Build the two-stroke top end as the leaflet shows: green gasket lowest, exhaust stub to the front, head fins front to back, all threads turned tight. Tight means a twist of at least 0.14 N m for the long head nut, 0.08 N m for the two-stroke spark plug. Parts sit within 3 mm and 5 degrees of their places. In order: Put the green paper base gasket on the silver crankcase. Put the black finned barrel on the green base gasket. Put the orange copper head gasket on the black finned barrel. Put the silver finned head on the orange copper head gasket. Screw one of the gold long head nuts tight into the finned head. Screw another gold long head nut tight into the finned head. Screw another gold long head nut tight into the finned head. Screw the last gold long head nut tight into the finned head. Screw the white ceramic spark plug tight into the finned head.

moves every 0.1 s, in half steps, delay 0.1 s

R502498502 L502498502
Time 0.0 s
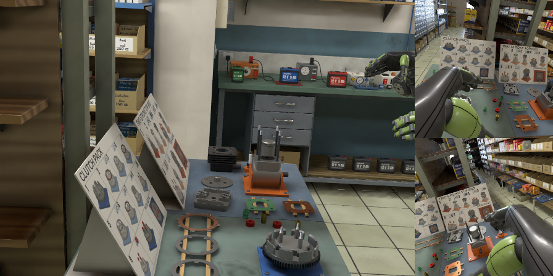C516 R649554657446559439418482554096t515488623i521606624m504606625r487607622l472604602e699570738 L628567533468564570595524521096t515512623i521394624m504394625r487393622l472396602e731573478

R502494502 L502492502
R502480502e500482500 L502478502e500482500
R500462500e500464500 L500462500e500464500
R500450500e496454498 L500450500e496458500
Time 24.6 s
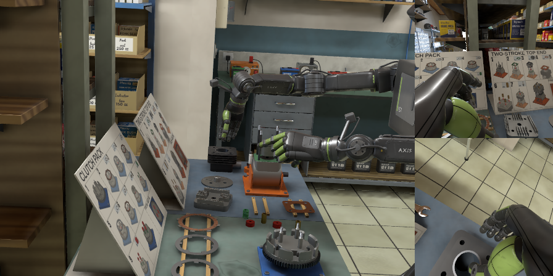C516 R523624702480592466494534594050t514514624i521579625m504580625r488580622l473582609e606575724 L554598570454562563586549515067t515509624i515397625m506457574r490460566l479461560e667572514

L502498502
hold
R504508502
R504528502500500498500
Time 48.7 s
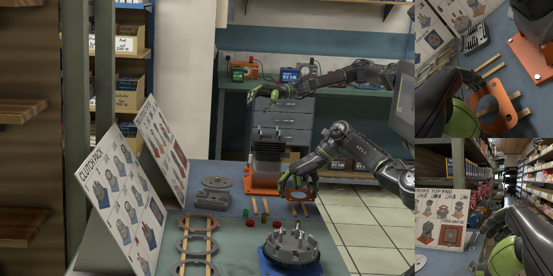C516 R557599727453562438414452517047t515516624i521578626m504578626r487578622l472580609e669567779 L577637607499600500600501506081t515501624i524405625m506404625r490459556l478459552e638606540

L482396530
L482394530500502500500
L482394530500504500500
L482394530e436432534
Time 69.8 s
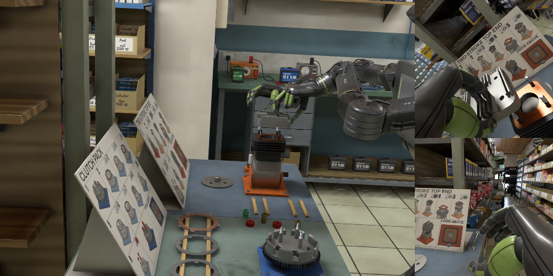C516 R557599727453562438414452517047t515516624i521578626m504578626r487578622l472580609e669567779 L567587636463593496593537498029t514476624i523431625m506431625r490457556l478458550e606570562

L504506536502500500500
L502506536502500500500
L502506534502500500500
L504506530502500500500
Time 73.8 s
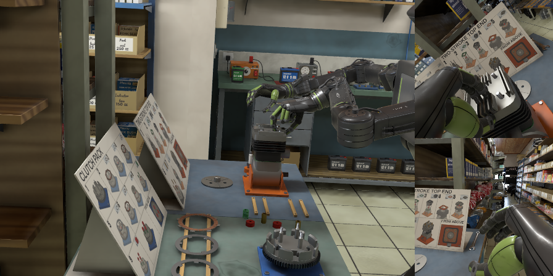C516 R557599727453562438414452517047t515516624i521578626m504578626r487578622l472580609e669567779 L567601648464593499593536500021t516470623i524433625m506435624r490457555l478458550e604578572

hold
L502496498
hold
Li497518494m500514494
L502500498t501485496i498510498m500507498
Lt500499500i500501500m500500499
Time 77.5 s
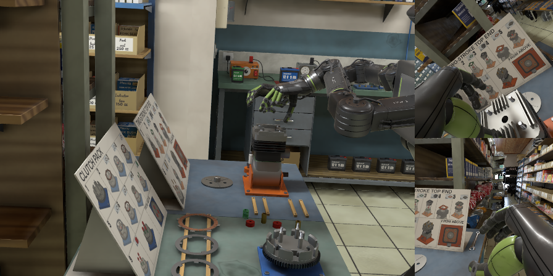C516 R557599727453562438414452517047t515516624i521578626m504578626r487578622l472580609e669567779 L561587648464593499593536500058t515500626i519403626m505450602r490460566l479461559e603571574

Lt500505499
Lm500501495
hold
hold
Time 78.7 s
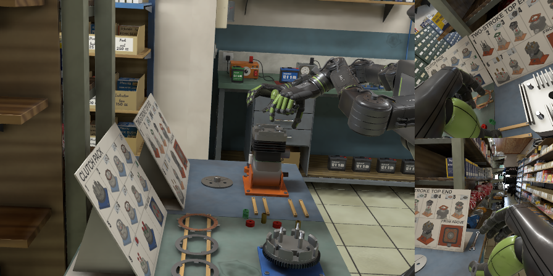C516 R557599727453562438414452517047t515516624i521578626m504578626r487578622l472580609e669567779 L564588621474596494593527526039t515492624i515420625m506457574r490460566l479461559e608564556

L514538408504468490500t500490500i500505500e538460444
L512552414506468490500t500491500i500504500e536480450
L512562422506468490500t500495499i500509498e528510464
L510570430506470490500t500497500i500502500e524532468
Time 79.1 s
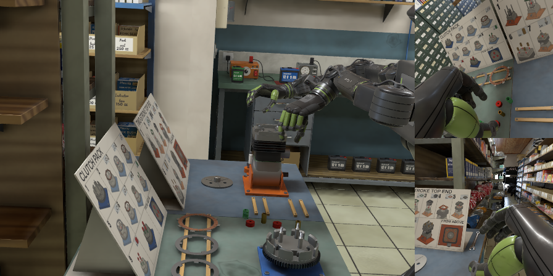C516 R557599727453562438414452517047t515516624i521578626m504578626r487578622l472580609e669567779 L567596602483598492586519548021t515479625i515429626m506457574r490460566l479461559e616556543

L510576432506472492500t501492498i501508498m500500499r500500499e526538470
L510576432506470492500t501482496i502515496m500500497r500500497l500500498e528536470
L510576434508470492500t499501501i499497501m500500501r500500501l501500500e526534474
L510576434508472492500t499507502l500500501e528532476
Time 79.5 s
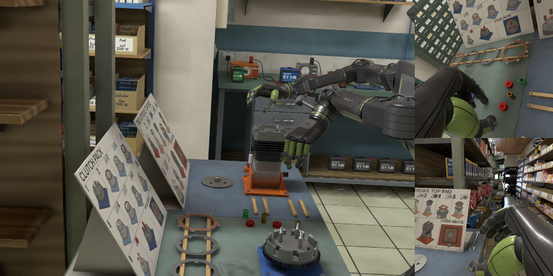C516 R557599727453562438414452517047t515516624i521578626m504578626r487578622l472580609e669567779 L569613587491599494574510567005t516469623i516440623m506457573r490460565l479461559e622564536

L512576434506472492500r500500502e528530476
L510572436506472494500e524526482
L508562446506476494500
L506544458504482496500
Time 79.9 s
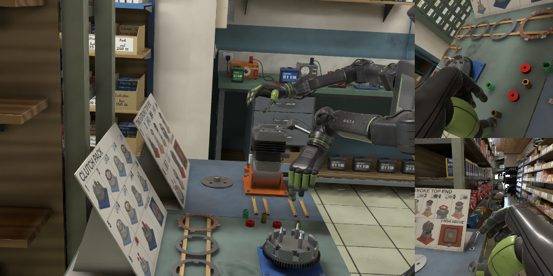C516 R557599727453562438414452517047t515516624i521578626m504578626r487578622l472580609e669567779 L571629573498600498558502581016t515475625i515432626m506457575r490460566l478461560e628570531

L506522478502490498500
hold
hold
hold
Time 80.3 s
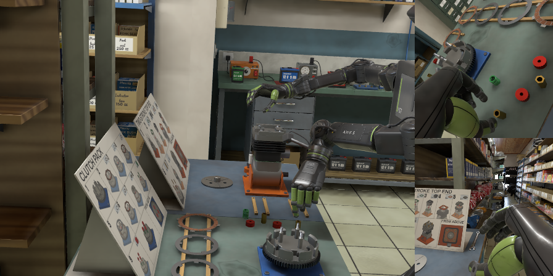C516 R557599727453562438414452517047t515516624i521578626m504578626r487578622l472580609e669567779 L572636568500600500551499586016t515475625i515432626m506457575r490460566l478461560e630572530

hold
L500498498
hold
L500498500
hold
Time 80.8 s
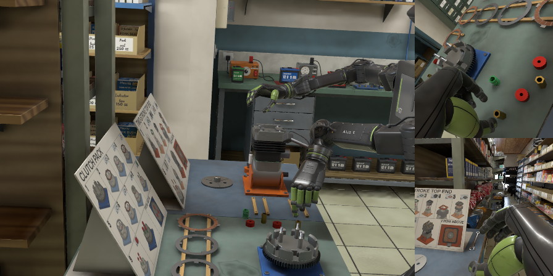C516 R557599727453562438414452517047t515516624i521578626m504578626r487578622l472580609e669567779 L571636568500600500551500586016t515475625i515432626m506457575r490460566l478461560e630572530

hold
hold
L504512500500496500500
L506528502500492500500
L504534502
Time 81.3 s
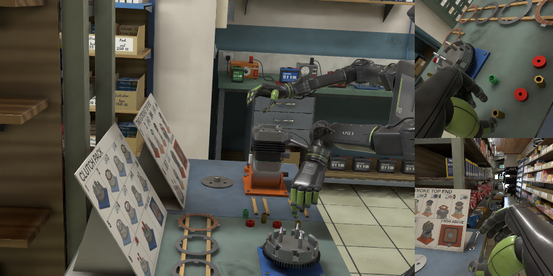C516 R557599727453562438414452517047t515516624i521578626m504578626r487578622l472580609e669567779 L572638568500600500549500587016t515475625i515432626m506457575r490460566l478461560e630573530

L502532500
L502524498
L504516498
L502508500
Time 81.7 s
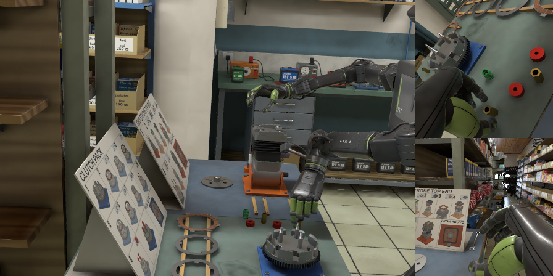C516 R557599727453562438414452517047t515516624i521578626m504578626r487578622l472580609e669567779 L572644568500600500548500588016t515475625i515432626m506457575r490460566l478461560e629576532

hold
hold
Lt500493500i500506500
hold
Lt500494500i500507500
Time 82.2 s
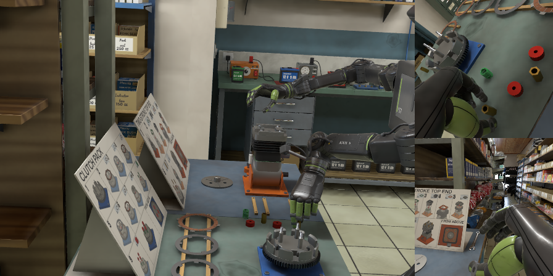C516 R557599727453562438414452517047t515516624i521578626m504578626r487578622l472580609e669567779 L572645569500600500548500588014t515474625i515433626m506457575r490460566l478461560e629577532

Lt500495500i501507500
Lt500495500i501507500
Lt500495500i501507500
Lt500497499i500504499
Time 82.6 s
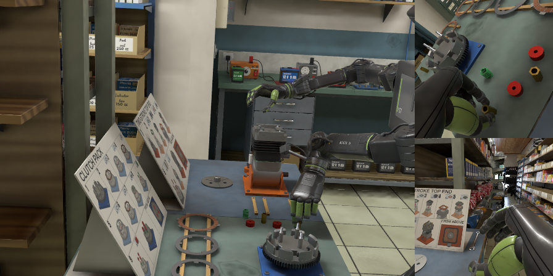C516 R557599727453562438414452517047t515516624i521578626m504578626r487578622l472580609e669567779 L572645569500600500548500588003t515467625i516441626m506457575r490460566l478461560e629577532

Lt500493498i501508497m500500498r500500498l501500499
Lt501488496i502512495m500500497r500500497l501500497
Lt501487495i502512495m500500497r500500497
Lm500500497r500500497l501500497
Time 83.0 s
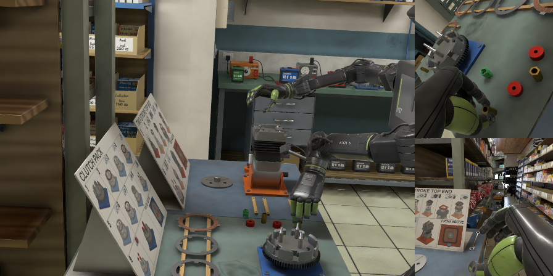C516 R557599727453562438414452517047t515516624i521578626m504578626r487578622l472580609e669567779 L572645569500600500548500588001t515466625i516443626m506457573r490460565l479461558e629577532

Lt502488496m500500497r500500497
Lm500500497r500500497l500500498
Lm500500497r500500497l500500498
hold
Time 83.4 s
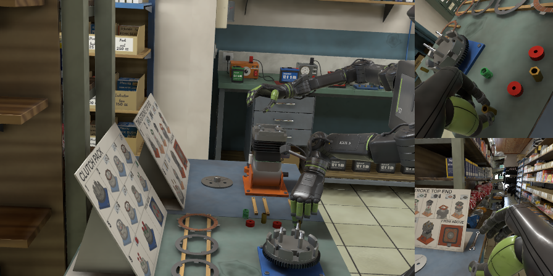C516 R557599727453562438414452517047t515516624i521578626m504578626r487578622l472580609e669567779 L572645569500600500548500588001t515466624i516443625m506456570r490460561l479461556e629577532

L502496498m500500497r500499497l500499498
L502484498
L502468500m500500497l500499498
L498450512498504502500m500500497r499499499e492478502
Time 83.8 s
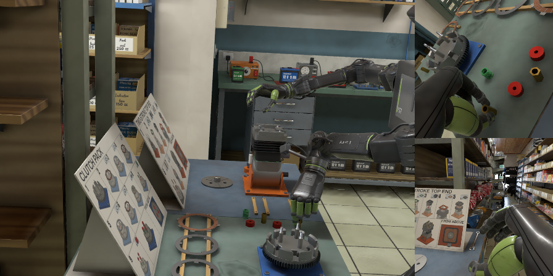C516 R557599727453562438414452517047t515516624i521578626m504578626r487578622l472580609e669567779 L572644569500600500548500588001t515466624i516443625m506456566r490459558l479460553e629576532

L494438526498508502500e484472508
L490428544500512500500m500499498r500499499l500499499
L486420558500514498500
L486416564500516500500
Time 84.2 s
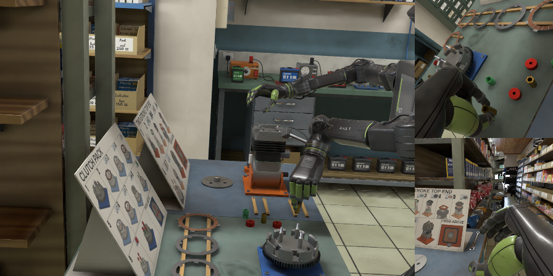C516 R557599727453562438414452517047t515516624i521578626m504578626r487578622l472580609e669567779 L570631574499600500553501585001t515466624i516443625m506456563r490459557l478459551e626571533

L486416564500518500500r499498499
L486416564500518500500e464450536
L484416564500516500500e464424542
L484416562500516500500e472410542
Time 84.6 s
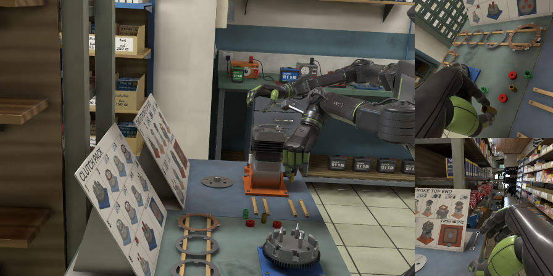C516 R557599727453562438414452517047t515516624i521578626m504578626r487578622l472580609e669567779 L567614588500600499563501578002t515466624i516443625m506455562r490457556l478459551e619564540

L484416562502516500500e478416546
L486416562502518500500e484424546
L486420564500518500500e484434552
L482428572500518500500e480450560
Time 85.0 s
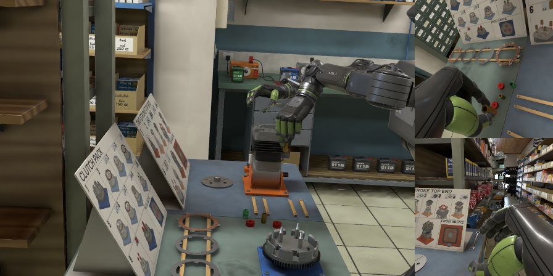C516 R556599727453562438414452517047t515516624i521578626m504578626r487578622l472580609e669567779 L563598601499600500571500571002t515466624i516443625m506455562r490457556l478459551e614546550

L480444582500518500500e476466568
L478466592502518500500e474480574
L476484598502518500500
L476500600500516502500
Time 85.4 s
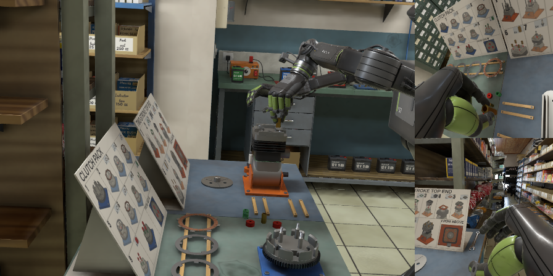C516 R557599727453562438414452517047t515516624i521578626m504578626r487578622l472580609e669567779 L559584620500600500581500559002t515466624i516443625m506455562r490457556l478459551e609537564

L476510598500516502500
L478518596502518500500
L478522594502518502500e486514584
L482520578502514502500
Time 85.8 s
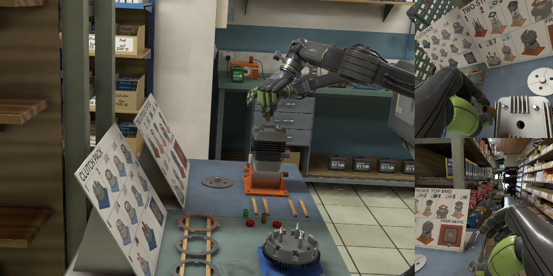C516 R557599727453562438414452517047t515516624i521578626m504578626r487578622l472580609e669567779 L554585640500600499587500550002t515466624i516443625m506455562r490457556l478459551e604539583

L488516558500510502500
L494508528
L500500506
L502498496
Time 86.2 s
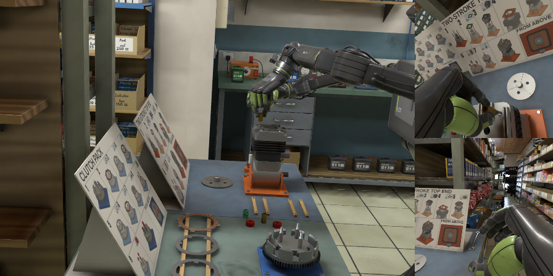C516 R557599727453562438414452517047t515516624i521578626m504578626r487578622l472580609e669567779 L550589656500600499591501541002t515466624i516443625m506455562r490457556l478459551e603541595

L502498496502500500500
hold
L502500498500500502500
L504502498
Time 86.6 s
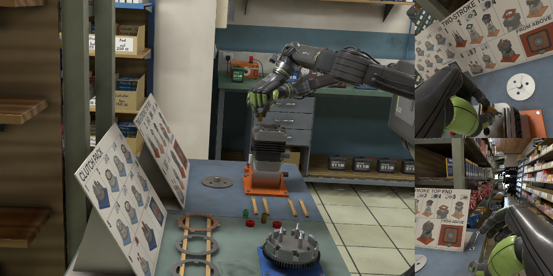C516 R557599727453562438414452517047t515516624i521578626m504578626r487578622l472580609e669567779 L550589656499600500591500542002t515466624i516443625m506455562r490457556l478459551e603541594

L504506496498500502500
L502508494498500502500
L502508496
L502506498
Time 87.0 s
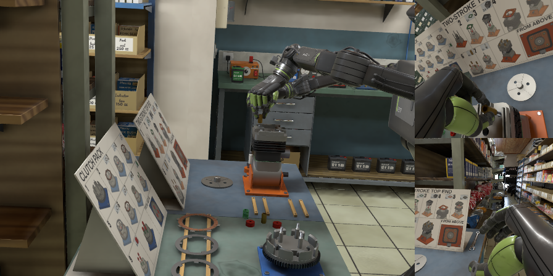C516 R557599727453562438414452517047t515516624i521578626m504578626r487578622l472580609e669567779 L550591655498600499591502541002t515466624i516443625m506455562r490457556l478459551e603542594

L502508498
L504508498
L504508498
L502508496
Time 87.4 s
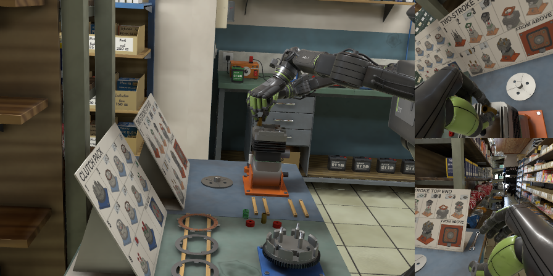C516 R557599727453562438414452517047t515516624i521578626m504578626r487578622l472580609e669567779 L550593656498600499591503541002t515466624i516443625m506455562r490457556l478459551e602543594

L502508496
L502508498
hold
L502496496
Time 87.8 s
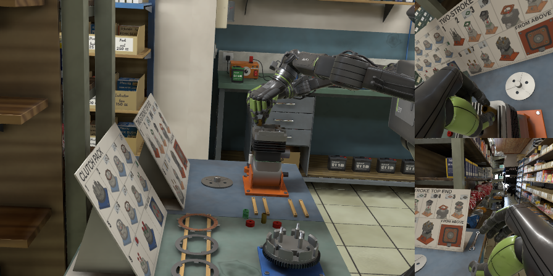C516 R557599727453562438414452517047t515516624i521578626m504578626r487578622l472580609e669567779 L549595656498600499591503541002t515466624i516443625m506455562r490457556l478459551e602544594

hold
L502498498
hold
hold
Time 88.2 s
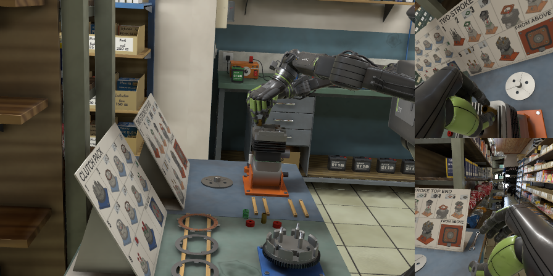C516 R557599727453562438414452517047t515516624i521578626m504578626r487578622l472580609e669567779 L549595655498600499591503541002t515466624i516443625m506455562r490457556l478459551e602544594

hold
L502496498502546498500t502485495i502513495m500500501
L502496498502592494500t503478492i504520492r500500501
L504494496504610496500t503478492i504522491e504516410
L504494498504610500500t503478491i501522490
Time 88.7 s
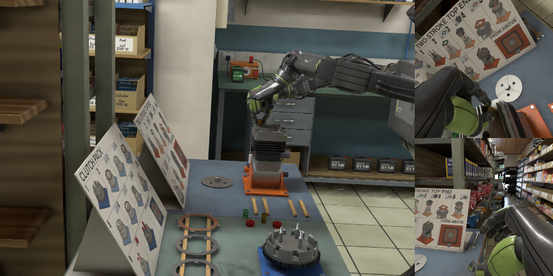C516 R557599727453562438414452517047t515516624i521578626m504578626r487578622l472580609e669567779 L550595655500600499600500510001t515465624i519443626m506455563r490457556l478459551e602546585

L504494500502604502500t506478491m500500499r500500499e508520442
L502494498502594500500
L502494498502590500500
L504494498502588500500
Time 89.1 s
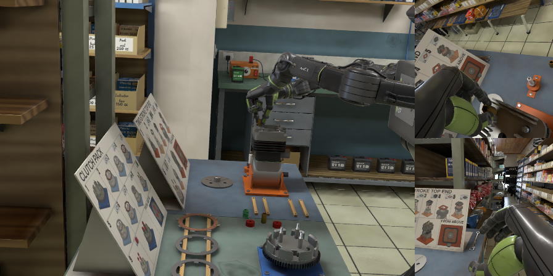C516 R557599727453562438414452517047t515516624i521578626m504578626r487578622l472580609e670567779 L550595656501600500573499432001t514465624i519443626m506455562r490457556l478459551e603550572

L504494498502586502500
L504494498502590500500e488522544
L504494498500594500500t506478491
L504494498502576502500t503489496i500512495
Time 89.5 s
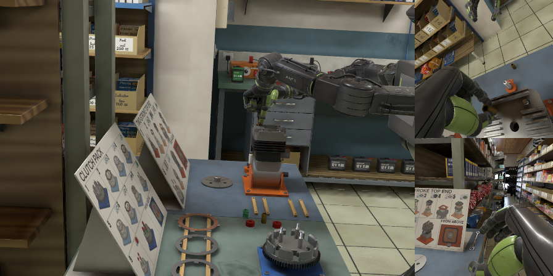C516 R556599727453562438414452517047t515516624i521578626m504578626r487578622l472580609e670567779 L550595656501600500517500401001t515465624i519443626m506455562r490457556l478459551e602558575

L504494498502542502500t499500500i500501500
L504494498500518500500t498502500i500498500
L504494496500510500500t499503500i501496500
L504498496498486500500t499505499i499493499m500501503r500501502l500501501
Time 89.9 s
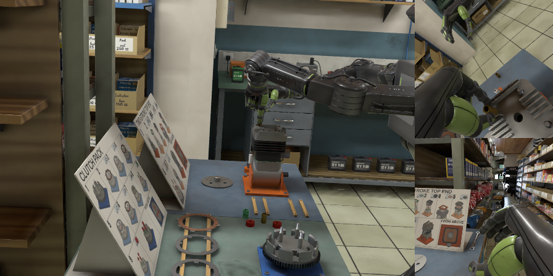C516 R556599727453562438414452517047t515516624i521578626m504578626r487578622l472580609e670567779 L550595656500600500488501401004t515467624i519442626m506455562r490457556l478459551e600559585

L502500496498442500500t500505500i497494500m500502507r500503503l501502505e506482446
L502500496498414500500t500502500m500502507r500501505l500501504
L504498496500410500500i498499500m500500506r500501503l500501503
L504498498500416502500t501499500m500500502r500500502l501501504e514454466
